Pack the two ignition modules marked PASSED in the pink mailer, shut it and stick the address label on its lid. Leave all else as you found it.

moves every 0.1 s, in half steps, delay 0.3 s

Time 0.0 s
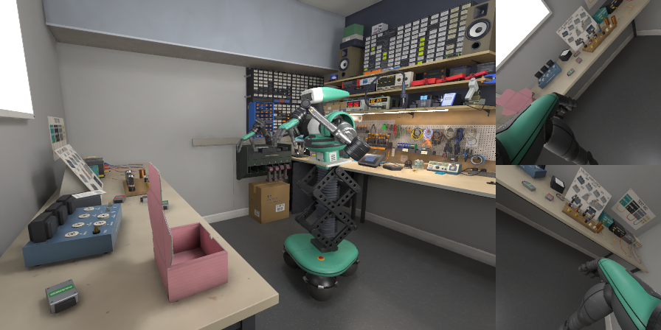C510 R496547666499600500403499475096t515488623i521606624m504606625r487607622l472604602e545531748 L546529559501600500597499525096t515512623i521394624m504394625r487393622l472396602e631532539

hold
R501500498
R503504495495500497500
R507508485491500492500
R511514474485500486500e499502497
R517518461477502481500e499500497
R519522453469504474500e500502500
R525522445462506467500e501508498
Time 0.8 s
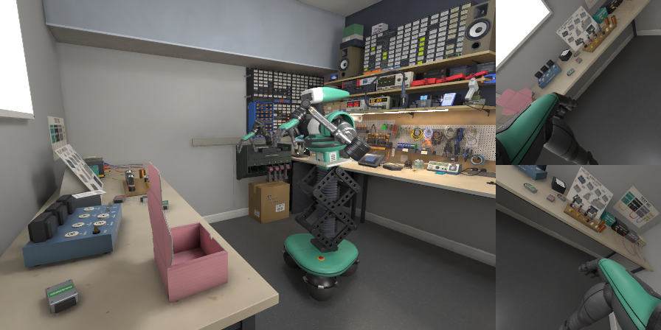C510 R497548664503600495403502475096t515488623i521606624m504606625r487607622l472604602e545532748 L546529559501600500597499525096t515512623i521394624m504394625r487393622l472396602e631532539

R530520436457510459500e502510497
R534512429451514451500e503510495
R536504423446520443500e503512495
R531494423441526435500e503514495
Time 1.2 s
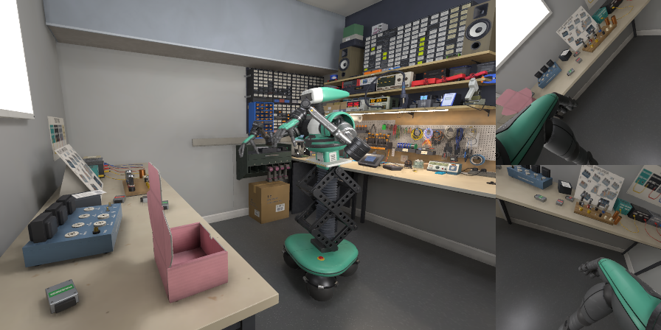C510 R502552653522594473404515475096t515488623i521606624m504606625r487607622l472604602e545532747 L546529559501600500597499525096t515512623i521394624m504394625r487393622l472396602e631532539

R523482425439532424500e503516495
R509470428437540416500e505516496
R490460437436546406500e505516496
R466456448436552399500e506516494
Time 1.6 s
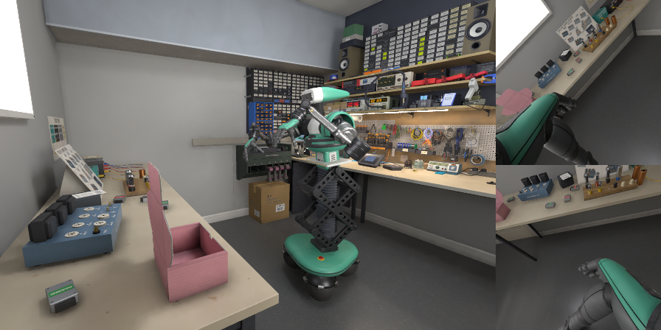C510 R510551636548562437413544478096t515488623i521606624m504606625r487607622l472604602e546535746 L546529559501600500597499525096t515512623i521394624m504394625r487393622l472396602e631532539

R437458466436558390500e506518494
R409468484436564383500e506518494
R382488505438568377500e507520493
R364510526438570372500e507518493
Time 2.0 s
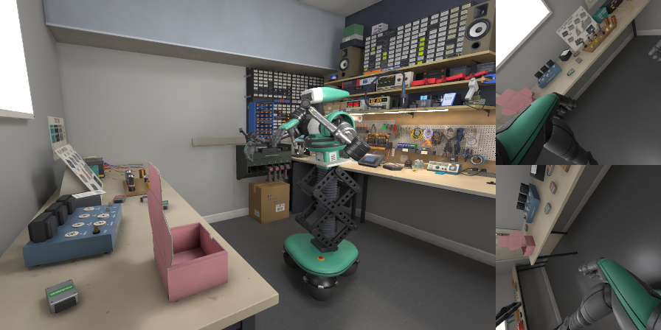C510 R506541623541494409448581472096t515488623i521606624m504606625r487607622l472604602e546538745 L546529559501600500597499525096t515512623i521394624m504394625r487393622l472396602e631532539

R359530542437570369500e505516489
R369540544433570365500e499512483
R395534529427562363500
R430518506423552370500
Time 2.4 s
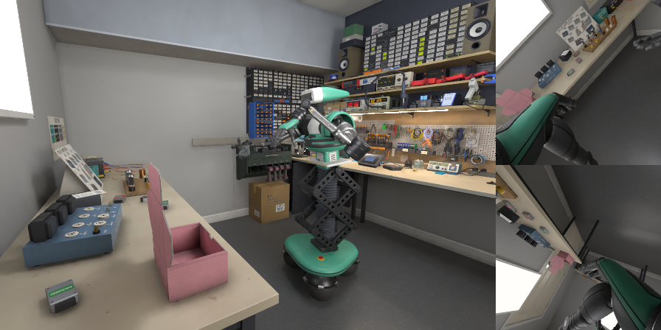C510 R479537625469448421505583444096t515488623i521606624m504606625r487607622l472604602e547541743 L546529559501600500597500525096t515512623i521394624m504394625r487393622l472396602e631532539

R464504482422542379500
R488496467423536384500
R502498463424534387500e478478460
R505510473432538390500e480478464
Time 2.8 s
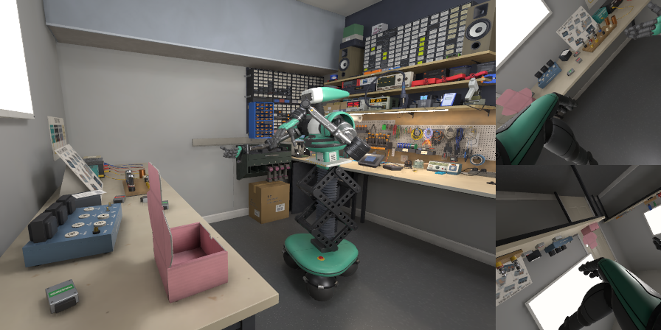C510 R457544632407480468528524407096t515488623i521606624m504606625r487607622l472604602e546543738 L546529559501600499597499525096t515512623i521394624m504394625r487393622l472396602e631532539

R500526496444544397500e486484470
R495542520461546408500e493496477
R493554542477542420500e500502486
R500562554489536427500e503508492
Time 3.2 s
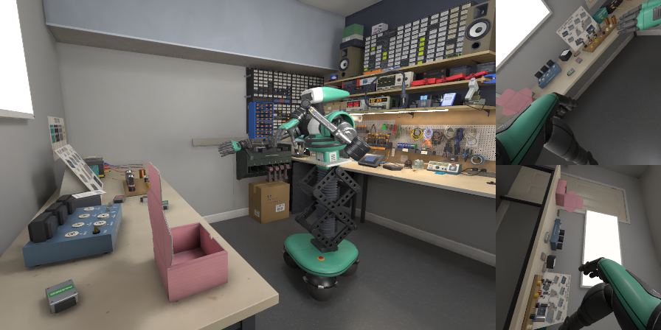C510 R457548626411544486496462407096t515488623i521606624m504606625r487607622l472604602e542539730 L546529559501600499597499525096t515512623i521394624m504394625r487393622l472396602e631532539

R506562558496528434500e504510498
R518558551499520441500e504512498
R525550544499514445500e506510499
R530540535499510452500e506508499
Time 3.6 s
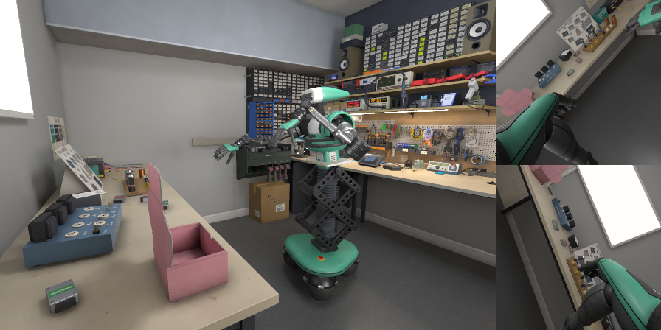C510 R457561635446584497449464422096t515488623i521606624m504606625r487607622l472604602e541539727 L546529559501600499597499525096t515512623i521394624m504394625r487393622l472396602e631532539

R531530526497506458500e504506498
R529522518498502466500e501506498
R524516515498500473500e501504498
R517510511500500481500
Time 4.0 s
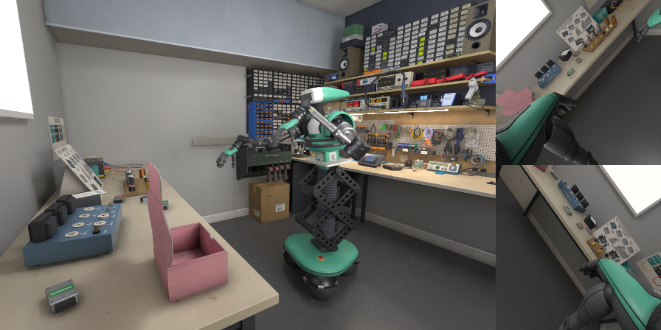C510 R464571644479598499433485427096t515488623i521606624m504606625r487607622l472604602e542541727 L546529559501600500597499525096t515512623i521394624m504394625r487393622l472396602e631532539

R510504506500500488500
hold
hold
hold
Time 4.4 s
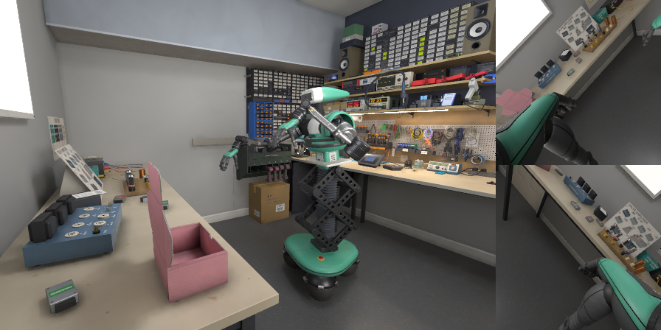C510 R469574646496600498431496428096t515488623i521606624m504606625r487607622l472604602e543542727 L546529559501600500597499525096t515512623i521394624m504394625r487393622l472396602e631532539

hold
L500496504
L500490519499504502500e501484494
L502484546498510503500e505464489
L507482565499514502500e509446485
L513486569500512500500e514440485
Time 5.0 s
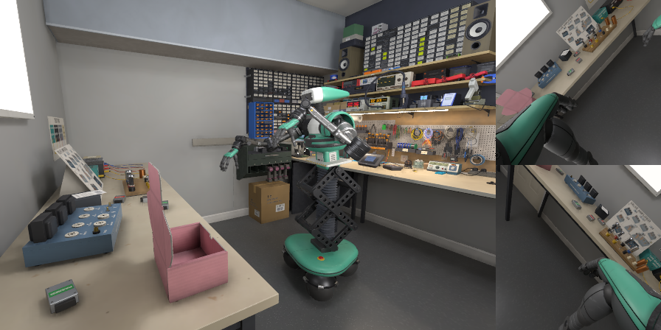C510 R469575646498600498431497428096t515488623i521606624m504606625r487607622l472604602e543542726 L546529560501600500597499525096t515512623i521394624m504394625r487393622l472396602e631532539

L515492552503508499500e516454489
L511498528e509472496
hold
hold
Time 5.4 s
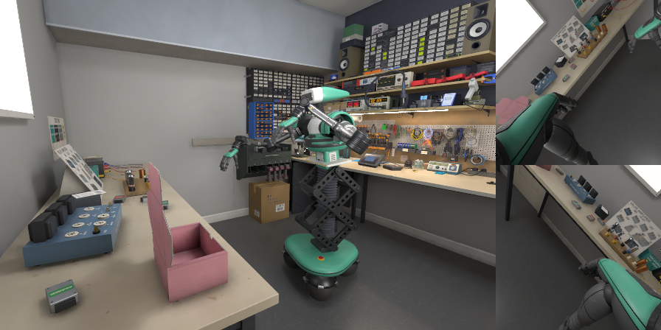C510 R469574646498600498431497428096t515488623i521606624m504606625r487607622l472604602e543542726 L547526570500600498598501518096t515512623i521394624m504394625r487393622l472396602e633523537

L500500500
hold
hold
B501503499
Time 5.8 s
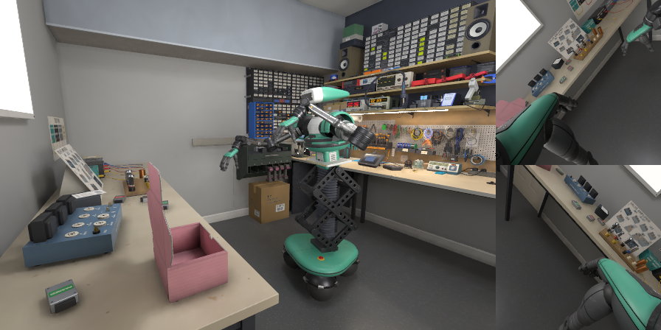C510 R469574646498600498431497428096t515488623i521606624m504606625r487607622l472604602e543542726 L548526574500600500599500516096t515512623i521394624m504394625r487393622l472396602e634519536

B503507498
B505513496
B507519494
B509524492
B511529490
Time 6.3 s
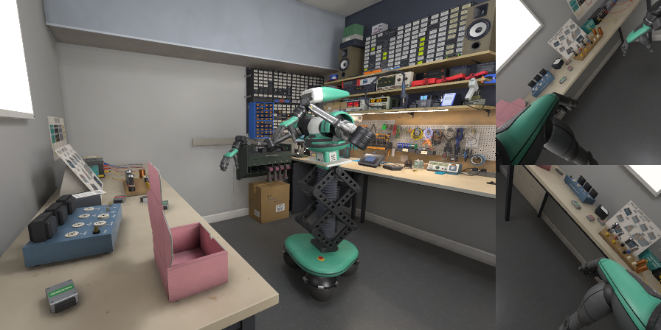C510 R469574646498600498431497428096t515488623i521606624m504606625r487607622l472604602e543542725 L548526574500600499599500516096t515512623i521394624m504394625r487393622l472396602e634520535

B513534489
B514539487
B516543486
B518547484
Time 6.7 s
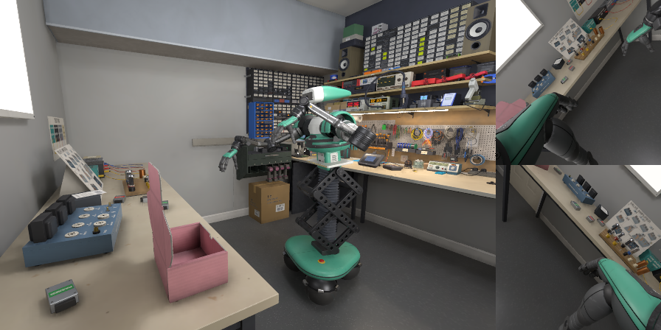C510 R468574639498600498429497429096t515488623i521606624m504606625r487607622l472604602e543542718 L545526565500600500599500514096t515512623i521394624m504394625r487393622l472396602e630520525

B520551483
B521555481
B523559480
B524562479
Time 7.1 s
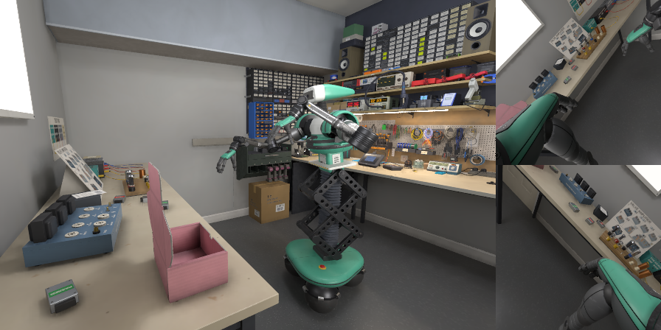C510 R465574628497600498427497432096t515488623i521606624m504606625r487607622l472604602e543542703 L540526551500600500599500510096t515512623i521394624m504394625r487393622l472396602e623520507

B525565479
B526567478
B528569477
B528571476
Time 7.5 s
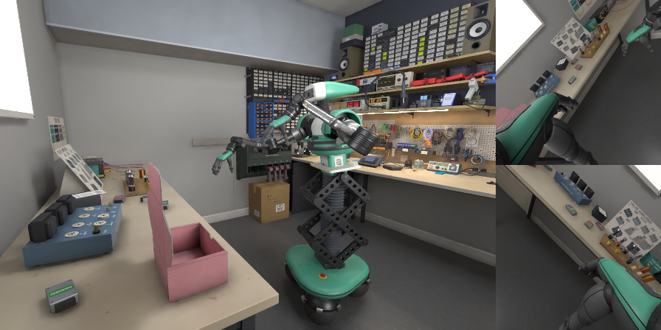C510 R459574610497600498423497437096t515488623i521606624m504606625r487607622l472604602e542542678 L529526529500600500600500504096t515512623i521394624m504394625r487393622l472396602e608520477

B528573475
B529574475
B530575475
B530575475
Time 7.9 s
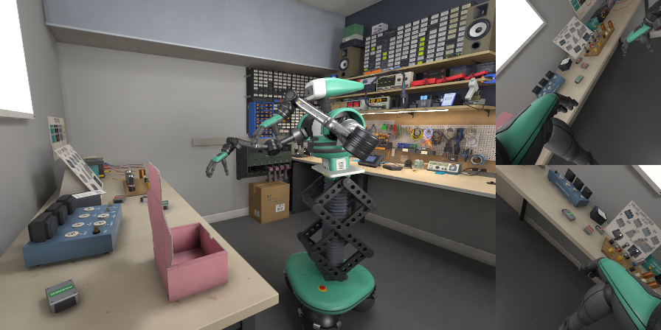C510 R452575592497600498419497442096t515488623i521606624m504606625r487607622l472604602e539542653 L516526506500600500600500497096t515512623i521394624m504394625r487393622l472396602e591520448

B529575475
B529574475
B529574475
B528573476
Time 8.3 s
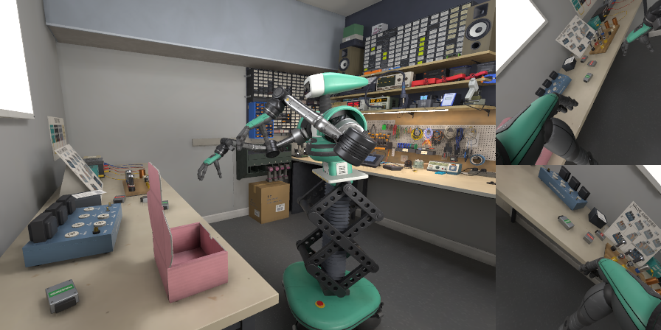C510 R445574575497600499415497447096t515488623i521606624m504606625r487607622l472604602e536542634 L503526485500600500600500491096t515512623i521394624m504394625r487393622l472396602e577520427

R500500500 B527571477
B527569477
B526566477
B525564478
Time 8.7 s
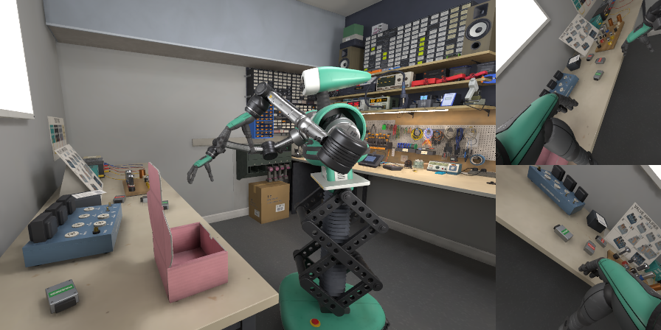C510 R433574554497600499411497454096t515488623i521606624m504606625r487607622l472604602e528542603 L485526460500600500599500483096t515512623i521394624m504394625r487393622l472396602e551520393

B524561480
B523558481
B521554482
B519550483
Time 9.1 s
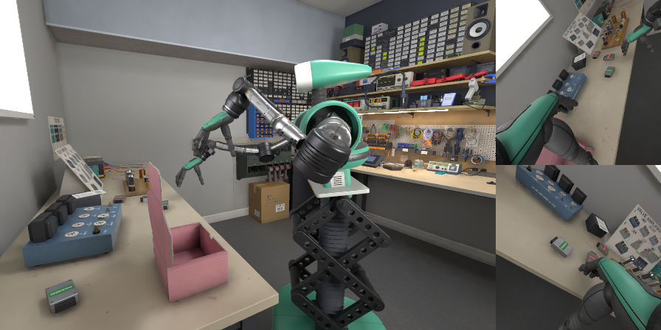C510 R425575540497600499409497459096t515488623i521606624m504606625r487607622l472604602e523542587 L471526443500600500598500478096t515512623i521394624m504394625r487393622l472396602e536520376

B517546485
B515541486
B514537488
B512532489
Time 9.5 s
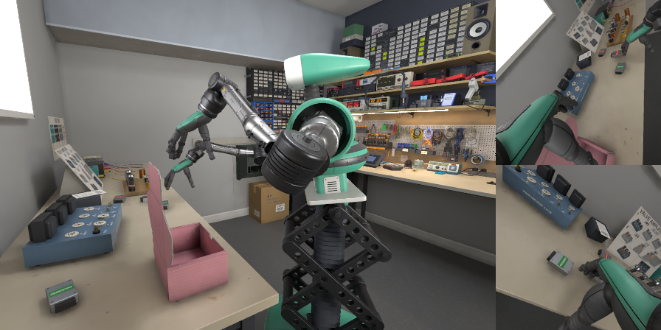C510 R415575527497600499407497464096t515488623i521606624m504606625r487607622l472604602e516542569 L457526428500600500596500473096t515512623i521394624m504394625r487393622l472396602e518520358

B510527491
B508522493
B507517495
B505512496
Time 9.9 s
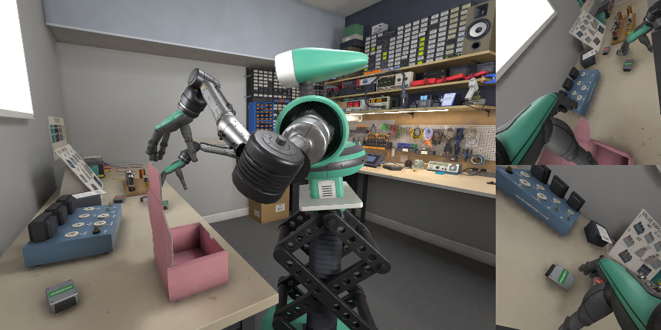C510 R409574519497600499406497467096t515488623i521606624m504606625r487607622l472604602e511542557 L447526418500600500595500470096t515512623i521394624m504394625r487393622l472396602e506520346

hold
hold
hold
hold
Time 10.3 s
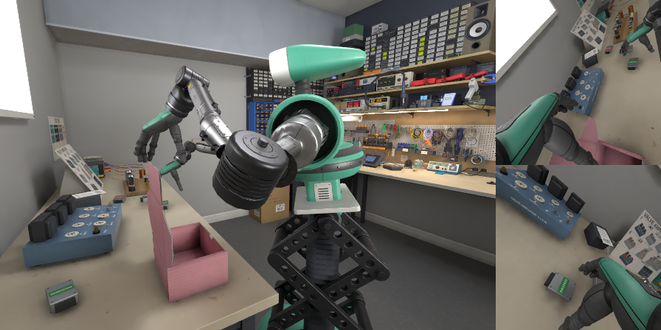C510 R406574514497600499405497469096t515488623i521606624m504606625r487607622l472604602e508542551 L441526413500600500595500468096t515512623i521394624m504394625r487393622l472396602e499520340

hold
hold
hold
Lr500503501
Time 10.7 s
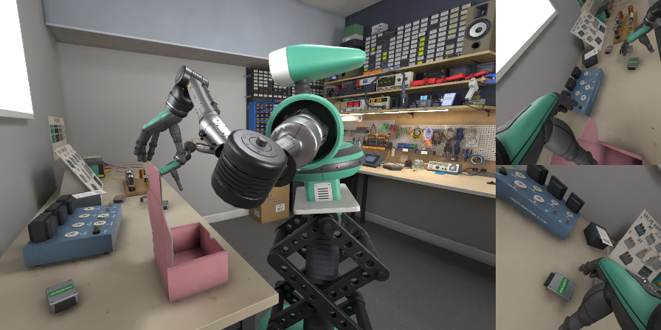C510 R406574515497600499405497469096t515488623i521606624m504606625r487607622l472604602e508542551 L442526414500600500595500468096t515512623i521394624m504394625r487393622l472396602e499520340

Li501500500m501500500r500525500l501510505
Li502500500m502500500r501555484l504540505
Li502500500r502557458l507562483
Lr502535448l506550456
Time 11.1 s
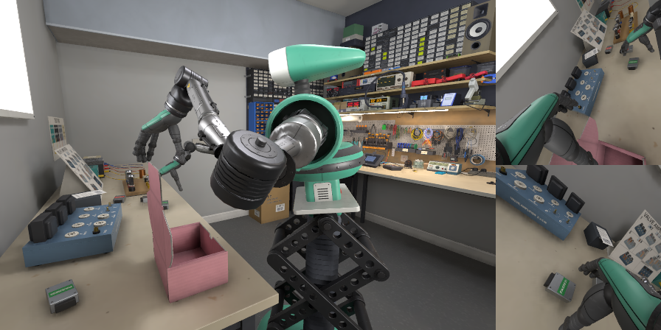C510 R406574515497600499405497469096t515488623i521606624m504606625r487607622l472604602e508542551 L441526413500600500595500468096t515512623i521394624m504394625r487394622l472396602e499520340

Lr501511464l503522457
Lr501501485l500501478
Ll500499494
Ll501500498
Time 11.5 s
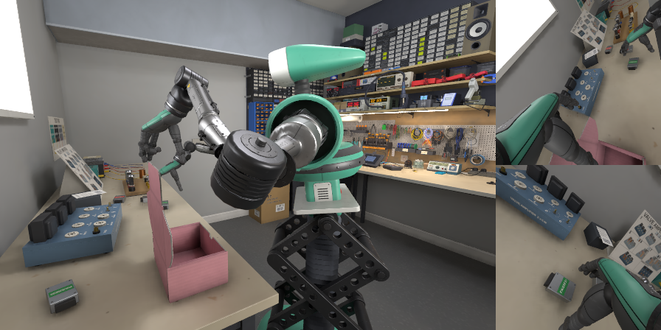C510 R406574515497600499405497469096t515488623i521606624m504606625r487607622l472604602e508542551 L441526413500600500595500468096t515512623i523395624m506394625r489459582l478460585e499520340

Rr500498500 Lr500500499l501500498
Ri501500500m501500500r500475500l501490505
Ri502500500m502500500r501445484l504460505 Ll500500498
Ri502500500r502442458l507438483
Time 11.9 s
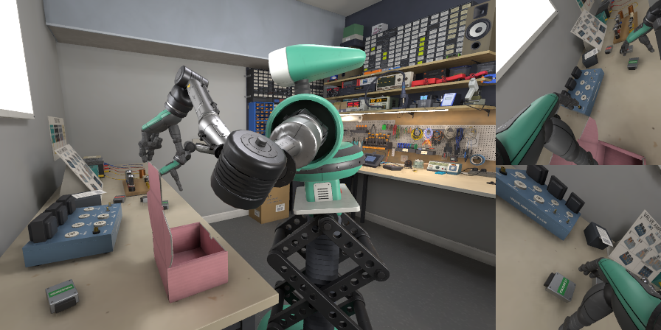C510 R406574515497600499405497469096t515488623i521606624m504606625r487607622l472604602e508542551 L441526413500600500595500468096t515512623i523394624m506394625r490460567l479462562e499520340

Rr502465448l506450456 Ll500500499
Rr501489464l503478457
Rl500499478
Rr501500496l500501494
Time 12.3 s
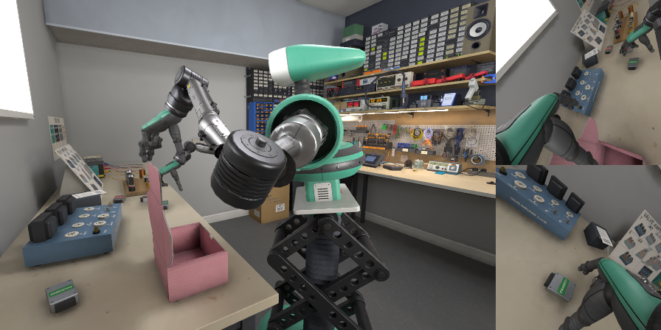C510 R406574515497600499405497469096t515488623i523606624m506606625r489544591l478548596e508542551 L441526414500600500595500468096t515512623i523394624m506394625r490460566l479462560e499520340

R499502494t500503501i500494501m500497500l500501496 L491496499t500497501i500503501m500503500
R486516473500496500500t500509501i500488501m500491500 L455488496500504500500t500496501i500505501m500502500
R478526456500492500500t500512501i501486501m500488500 L415480492500506500500t500490503i500508502m500505501r500500498l500499498
R480522464t500512500i501489500m500488500 L392480488500508500500t500498500i500501500m500503500r499500500l500499500
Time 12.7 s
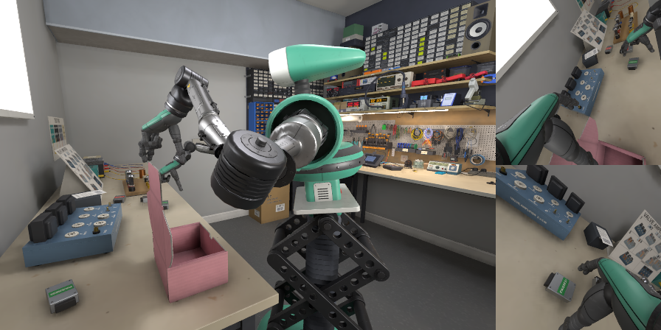C510 R406574515497600499405497469096t515488623i523605624m506606625r490540567l478539563e508542551 L441526413500600500595500468096t515512623i523395624m506394625r490460566l479462560e499520340

Rt500510500i500496500m500490500 L394488481500510500500t500501500i501498500m500501500r500500501
R500500500t500506500i500497500m500495500 L409510465501512503500
Rt500504500i500499500m500499500 L426536449501514506500i500499500
Rt500507500i500496500m500498500r499500498l500500499 L447564434500516504500
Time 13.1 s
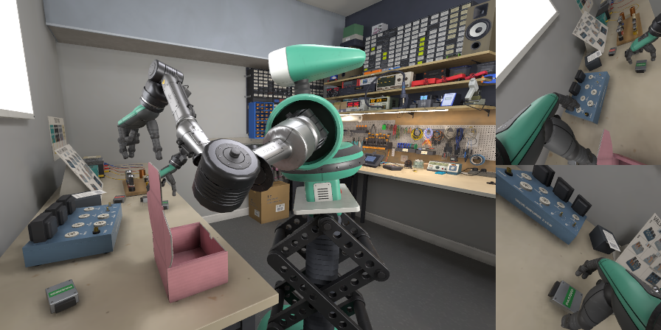C510 R402578508497600499406497465073t515502624i524589626m506592625r491540566l478539560e505543546 L425523412501600500593499464092t515506625i523400626m506399626r490460565l479461559e490523347

Rt499500500i500499500r499500500l501500500 L464578429501516503500
Rt500498500 L476584429501516503500
Rt500497500i500501500r500500501 L482584430501516503500
Ri500501500 L484584431501516503500
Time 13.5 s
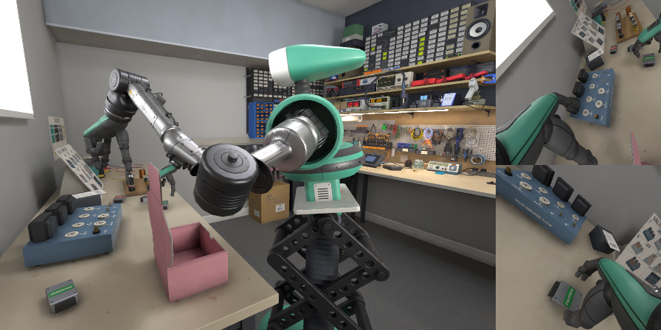C510 R402578508497600499406497465062t515509624i524586626m506588625r490540565l479539559e505543546 L410534400499600500588501453096t515508624i524398625m506398626r490460566l479461560e492526346

L484586431502514501500
L482586430502514501500
L482586430499516502500
L482584430499516502500
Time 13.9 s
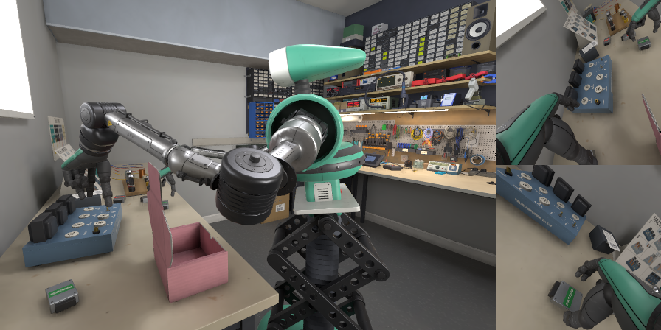C510 R402578508497600499406497465065t515507624i524587626m506587625r490540566l479539560e505543546 L407549388498600501583502444096t515508624i524398626m506398626r490460566l479461560e499526341

L483584433499516502500
L483584433501516503500
L486578439501514503500
L491550461500510500500
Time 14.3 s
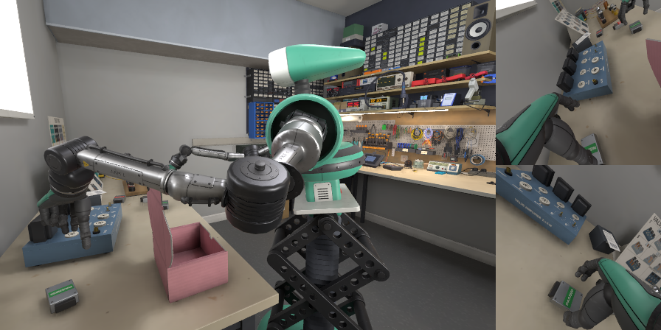C510 R402578508497600499406497465065t515507624i524587626m506587625r490540566l479539560e505543546 L403566373498600502576503436096t515508624i524398626m506398626r490460566l479461560e502529340

hold
hold
hold
hold
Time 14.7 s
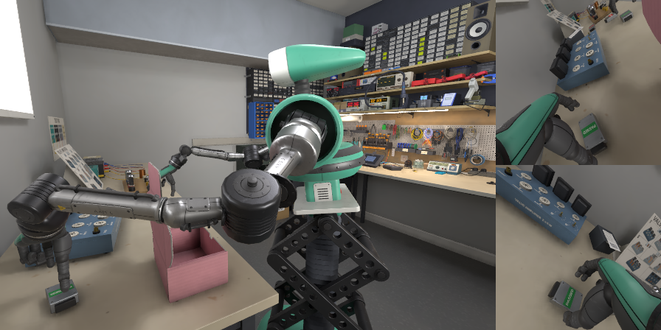C510 R402578508497600499406497465065t515507624i524587626m506587625r490540566l479539560e505543546 L401579363498600503571504429096t515508624i524398626m506398626r490460566l479461560e500535344

hold
R500526500 L499526497500498500500
R502550501 L499550497
R502558501 L499558497
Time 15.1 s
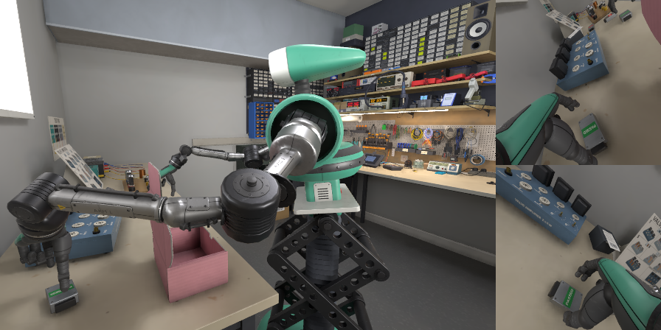C510 R402578508497600499406497465065t515507624i524587626m506587625r490540566l479539560e505543546 L401579363498600503571504429096t515508624i524398626m506398626r490460566l479461560e500535344

R499542502 L501544498499500502500
R499528502 L501530498
R502518501 L500518500
L500508500
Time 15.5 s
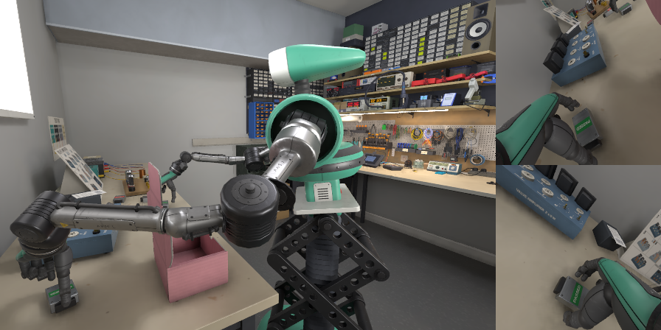C510 R402587509497600499406497465065t515507624i524587626m506587625r490540566l479539560e506545545 L401588363498600503571503430096t515508624i524398626m506398626r490460566l479461560e500538346

R500502500
hold
Rt500503500i500498500m501497500 Lt500497500i500501500m500502500
Rt500508500i500492500m501492500 Lt500492500i500506500m500508500
